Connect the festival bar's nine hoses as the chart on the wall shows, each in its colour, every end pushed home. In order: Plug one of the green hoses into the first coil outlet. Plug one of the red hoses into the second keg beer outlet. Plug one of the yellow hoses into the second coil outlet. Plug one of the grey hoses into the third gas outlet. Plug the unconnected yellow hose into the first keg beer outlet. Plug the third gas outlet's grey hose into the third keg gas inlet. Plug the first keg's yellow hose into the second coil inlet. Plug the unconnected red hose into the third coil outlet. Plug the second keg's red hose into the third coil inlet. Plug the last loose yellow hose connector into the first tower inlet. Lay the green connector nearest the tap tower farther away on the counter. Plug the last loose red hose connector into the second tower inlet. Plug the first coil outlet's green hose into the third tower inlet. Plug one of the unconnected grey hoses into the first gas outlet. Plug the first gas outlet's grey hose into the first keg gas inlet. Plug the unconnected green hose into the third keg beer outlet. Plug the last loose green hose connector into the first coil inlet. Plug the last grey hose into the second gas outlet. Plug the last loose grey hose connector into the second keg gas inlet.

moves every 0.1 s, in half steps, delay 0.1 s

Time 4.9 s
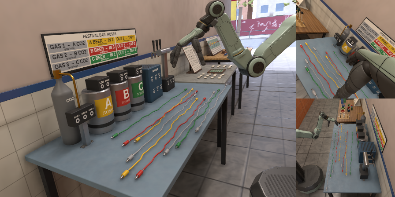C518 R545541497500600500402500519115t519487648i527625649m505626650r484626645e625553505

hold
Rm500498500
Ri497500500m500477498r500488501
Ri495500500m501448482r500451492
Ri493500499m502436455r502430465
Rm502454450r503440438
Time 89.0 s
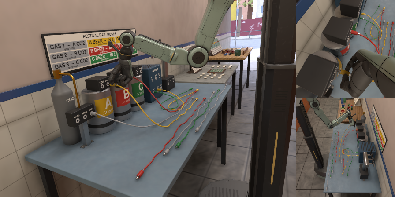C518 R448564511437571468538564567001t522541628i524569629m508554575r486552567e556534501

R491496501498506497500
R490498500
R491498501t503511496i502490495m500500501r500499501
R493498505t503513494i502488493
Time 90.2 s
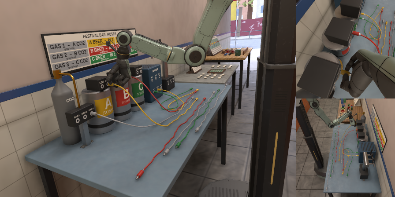C518 R445564512437571469541564565001t522542628i525569630m508554576r486551567e553532502

hold
hold
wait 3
R493498500498506497500
R490494500495508493500
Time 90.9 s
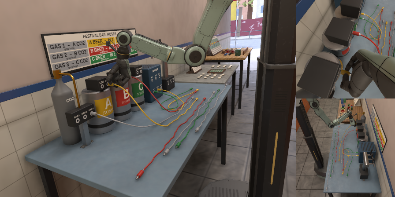C518 R445564512437571469541564565000t522542628i524570630m508554576r486551567e553532501

R486494508497506495500
R480496514
R476496515
R473498514t504521488
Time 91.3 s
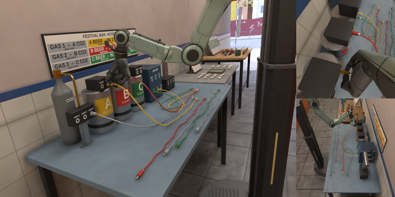C518 R444563512438573471546564562000t521543628i524570630m508554576r486551567e549531502

R470498516
R476498517
R479496515
R482496513
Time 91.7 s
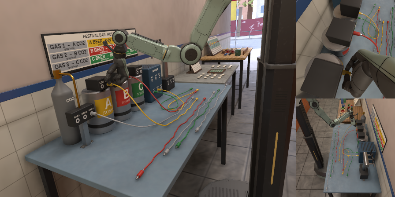C518 R443563513438573471546564562000t517543627i524570630m508554576r486551567e548530502

R490496507
R501498502
R508500497
R511502495
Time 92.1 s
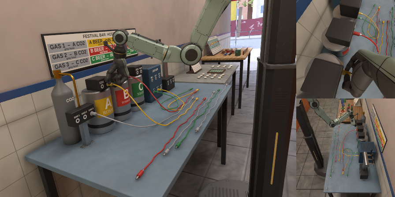C518 R443563513437572471546564562000t518543627i524570630m508554576r486551567e549531502

hold
hold
R504500499t504516491i503484491
R501498502t501506497i501494497
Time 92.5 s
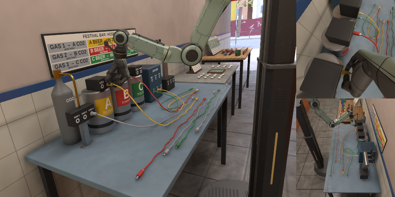C518 R443563513437572471545564562000t519543628i524570630m508554576r486551567e549531502

Rt500499500i499500500
Ri496500499
R504498499t500499500i499500500
R510494500i499500499
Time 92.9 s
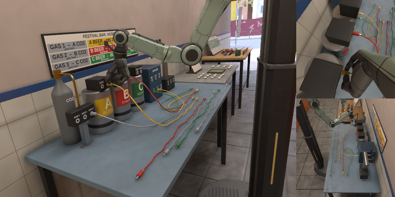C518 R443563513438572471545564562002t519541628i525571631m508554576r486551567e549531502

R517488500t500497499i499503499
R523482501t500496499i499504499
R534480503t500497500m500500501r500499501
R548480505501500502500t502499501m500499506r500498506
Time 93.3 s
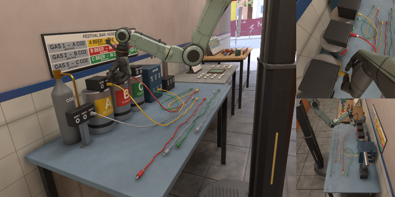C518 R447560513438572471545564562006t519539627i524574630m508554576r486551567e551532502

R570482512503500505500m500500507r501497508
R592486515505502507500t502500501i500500501m500500507r501498508
R609494523509510506500m500500507r500499506
R614502529512518503500m500498505r500500504
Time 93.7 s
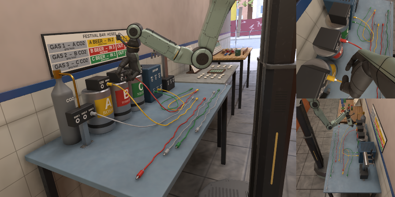C518 R462557516435571472544564563008t521537628i524576630m508554583r487548575e564537502

R612512536514524502500t501500500m500499504
R606518542513530501500m500500502
R602524550513532498500m500500502
R597528556511534495500
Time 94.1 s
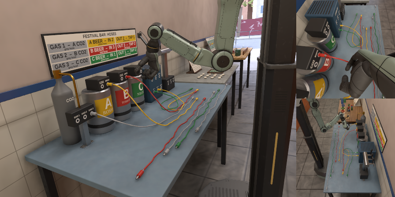C518 R486558524430571491553560561007t522537629i524576631m508552588r487548579e587541500

R592532560510536493500m500500501
R590534564509536491500
R585538567506536488500
R580540571505536487500
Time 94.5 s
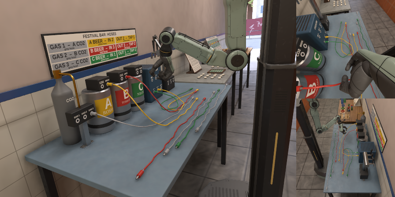C518 R507565538434574513569553549007t522537629i524576631m508552589r487548579e602541498

R577542573503536483500
R575542574502536482500
R573544575502536479500
R571546575502534479500
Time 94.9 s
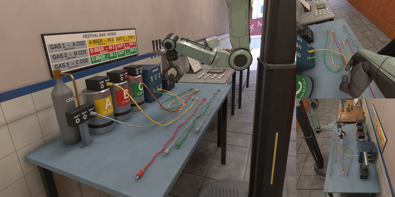C518 R524574554448580530585544530007t522537629i524576631m508552590r487548579e605541495

R569550576501532477500
R567550577500532476500
R566552578500530476500
R566556578501528474500
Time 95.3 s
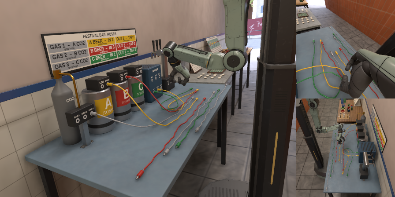C518 R541585571470587539595530508007t522537629i524576631m508552590r487548579e599541496

R565558577501526474500
R563558575501526474500
R558560571501522477500
R554560565500520480500
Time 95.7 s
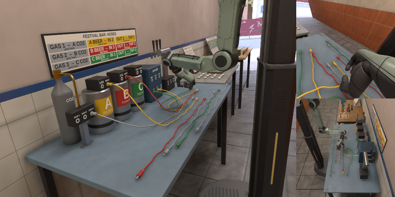C518 R556597588494590543599512489007t522537629i524576631m508552590r487548579e590541503

R547560560501516484500
R540556553502512486500
R529548541
R518538529500502497500
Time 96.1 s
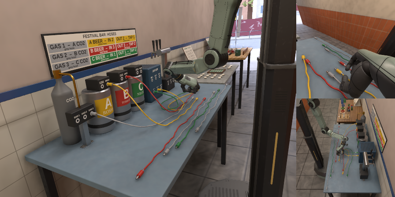C518 R567610601510590542597500477007t522537629i524576631m508552590r487548579e582539515

R510528517
R505516511
R502508506
hold
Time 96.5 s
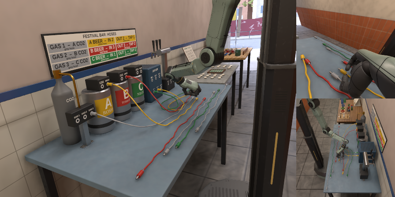C518 R570617606512590542597499476007t522537629i524576631m508552590r487548579e579538520

hold
R501510512500498497500
R505522524499494496500
R506532533498490494500
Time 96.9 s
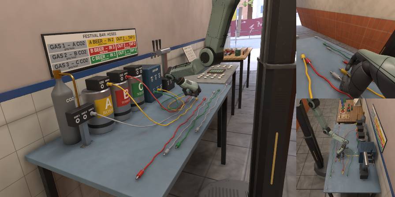C518 R570618607512590543597498477007t522537629i524576631m508552590r487548579e579538521

R506536533498486494500
R506534525499490496500
R503528515500496497500
R501520509
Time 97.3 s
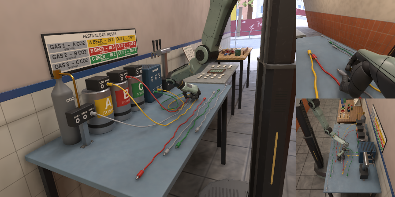C518 R572626614512590542599494484007t522537629i524576631m508552590r487548579e575535528

R501514504500498500500r500500501
R501516502
Ri499501500
Rt500499500
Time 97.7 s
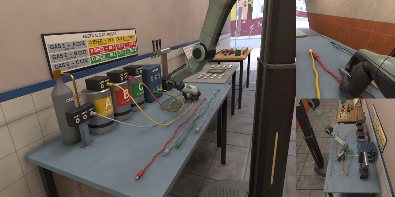C518 R572627615514589543599492485007t522537629i524575630m508552590r487548579e572533532

Ri499501501
hold
hold
Rt500501500i500499501
